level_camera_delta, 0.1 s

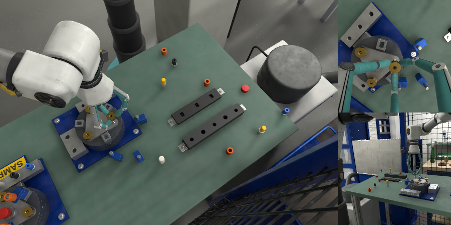R -170 630 270, 0 100 0, 77 0 -63, 20, tips 0 -16 199, 14 9 199, -15 8 199. Base. Camera 742, -1 91 41, 100 1 0

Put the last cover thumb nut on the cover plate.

R500513501500500500485t500509498i485493494m515492494 B500500500
